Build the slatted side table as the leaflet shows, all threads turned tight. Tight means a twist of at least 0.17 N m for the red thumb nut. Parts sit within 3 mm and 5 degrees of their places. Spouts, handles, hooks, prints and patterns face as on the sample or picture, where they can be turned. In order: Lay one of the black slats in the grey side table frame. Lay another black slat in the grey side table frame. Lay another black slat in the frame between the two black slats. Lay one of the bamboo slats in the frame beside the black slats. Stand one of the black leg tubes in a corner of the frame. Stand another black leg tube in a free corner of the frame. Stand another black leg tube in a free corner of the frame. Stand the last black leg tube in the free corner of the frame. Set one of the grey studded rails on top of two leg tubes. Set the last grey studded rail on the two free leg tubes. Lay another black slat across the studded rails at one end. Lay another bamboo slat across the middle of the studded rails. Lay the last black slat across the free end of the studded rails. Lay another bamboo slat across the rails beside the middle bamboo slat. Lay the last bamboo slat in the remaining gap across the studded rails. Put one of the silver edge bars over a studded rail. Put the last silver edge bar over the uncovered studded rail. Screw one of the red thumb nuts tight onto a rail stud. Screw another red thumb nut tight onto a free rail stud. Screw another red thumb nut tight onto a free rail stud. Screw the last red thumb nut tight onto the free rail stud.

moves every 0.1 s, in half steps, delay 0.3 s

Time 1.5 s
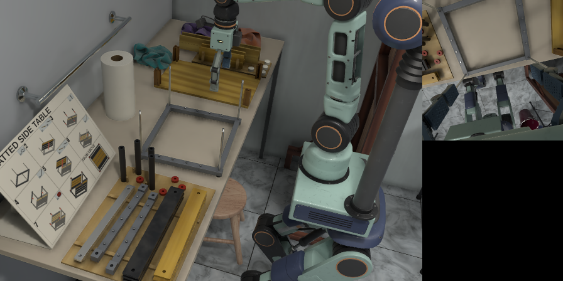C539 R523691568500600500528500596138e589599514

hold
R500496500
R500488500e500488500
R500476500e500474500
R500466500e500462500
R500456500e500458500
R500448500e502458499
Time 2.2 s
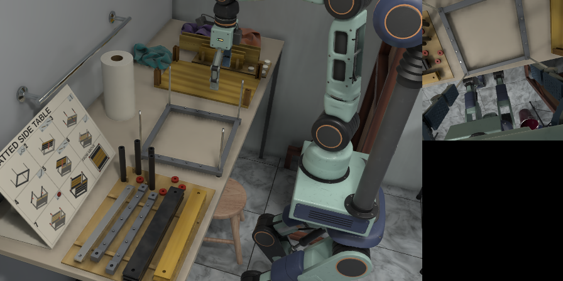C539 R523689568500600500528500596138e589599514

R500452500e502460499
R500460500e500460500
R500458500e500460500
R500460500e500460500
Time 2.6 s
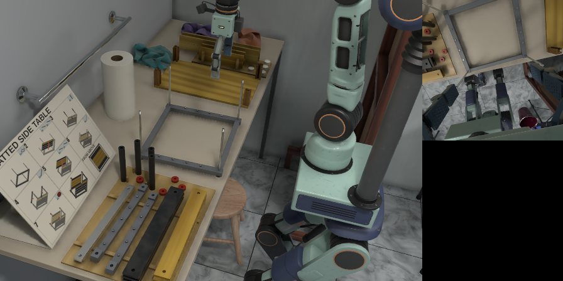C539 R523679568500600500528500596138e590590514

R500460500e500460500
R500462500e500460500
R500464500e498460501
R500460500e500458500
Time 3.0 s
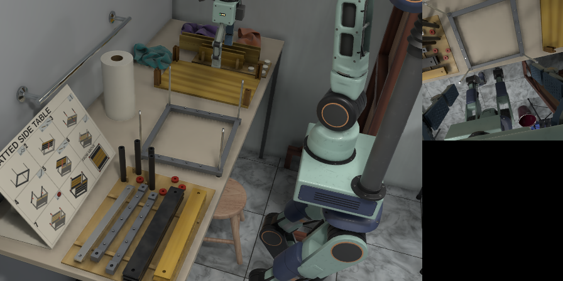C539 R523670568500600500528500596138e590581513

R500458500e500458500
R500458500e500458500
R500460500e500460500
R500460500e500460500
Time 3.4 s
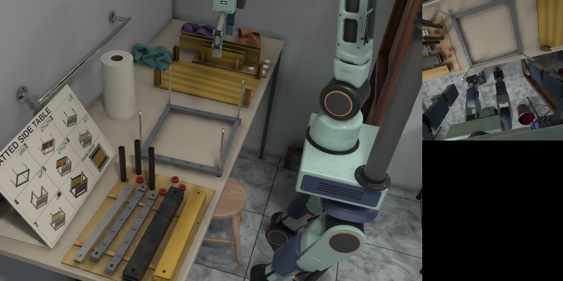C539 R523661568500600500528500596138e590572513

R500460500e500460500
R500466500e498460501
R500478500e496464502
R500490500e496480502
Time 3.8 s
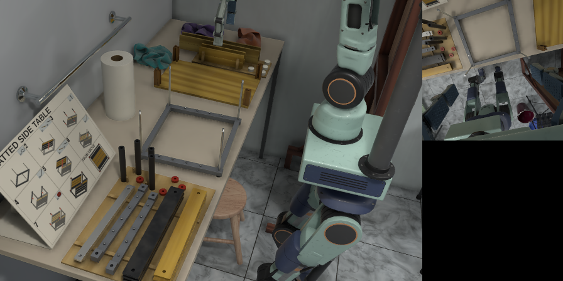C539 R523652568500600500528500596138e590563513

hold
R500498500
hold
hold
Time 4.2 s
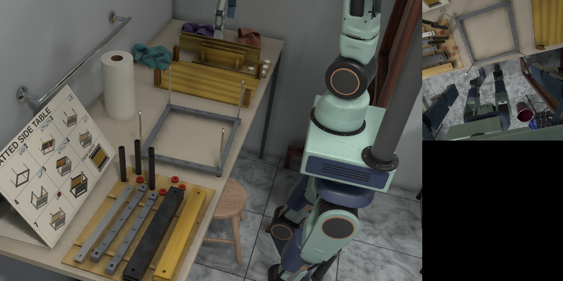C539 R523648568500600500528500596138e589556514

R500488500500500500460
R498480496500502500460
R495486487500506500460
R490500473500512500460
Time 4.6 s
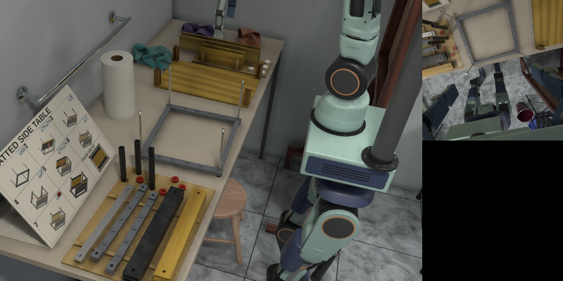C539 R523647568500600500528500596138e589556514

R483518455500520500460
R474536439500526500460
R470546427500532500467
R469550421500536500500
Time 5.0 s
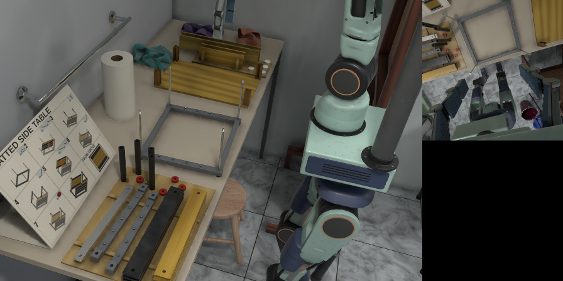C539 R521646564500600500535500594098e591556513

R467552418500538500500
R467552418498538501500
R467552418498536501500
R467552418498536501500
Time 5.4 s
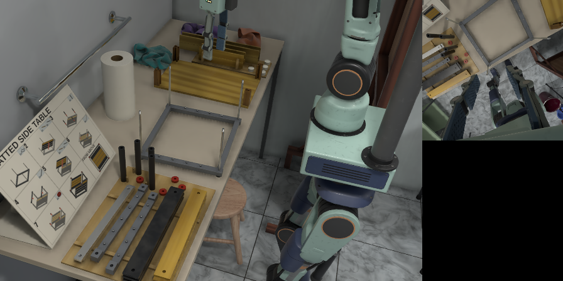C539 R514656547500600501557499582058e589556511

R467554418498538501500
R466552419501538502500
R467552418501538502500
R467552418498538501500
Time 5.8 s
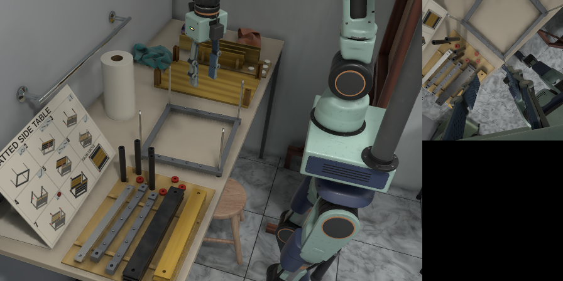C539 R507668529500600500578500563058e583557511

R468552419498538501500
R467552418499538503500
R467552418499536503500
R466552419498536501500
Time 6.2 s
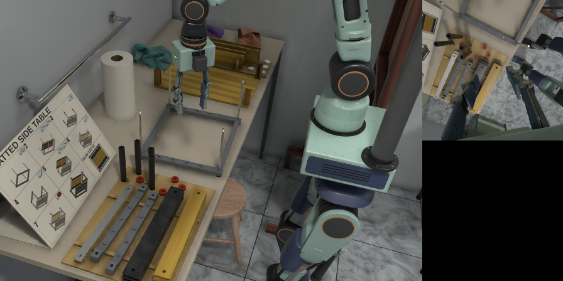C539 R499680511500600501592499538058e573559509

R466552419498538501500
R466552419498538501500
R469552417498538501500
R468554419499536503500
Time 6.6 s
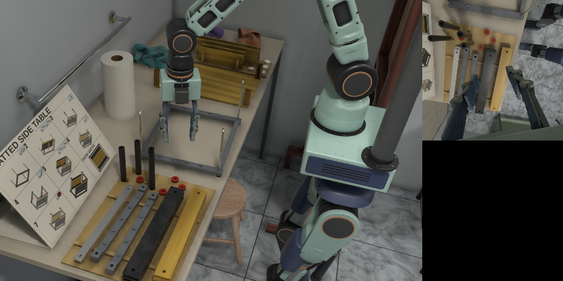C539 R492692492500600501599500511058e560564503

R471566429501532502500
R474580439500528500500
R481592456498522501500
R488596470499514503500
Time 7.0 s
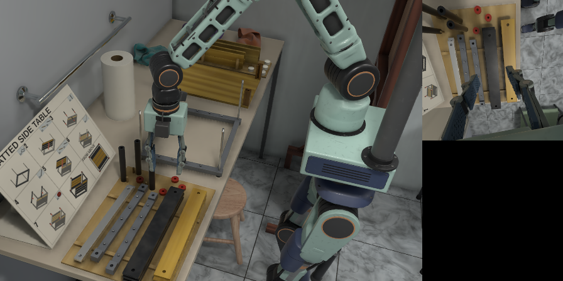C539 R485704474500600500599500483058e548573493

R494588485499506503500
R497574495
R499550498
R500530500
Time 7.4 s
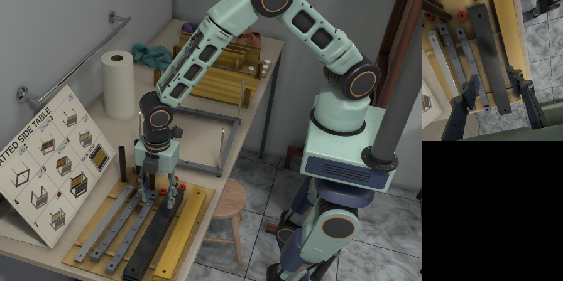C539 R481724466500600501595500469058e536586483

R500514500
R500504500500502500500e497502506
hold
R501498502
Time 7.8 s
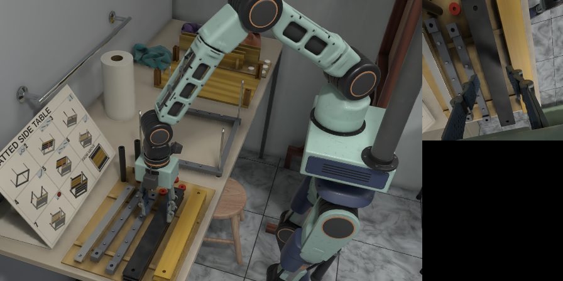C539 R481735465500600500595500469058e531593480

R501500502
R500508500
R502518499
R502528499
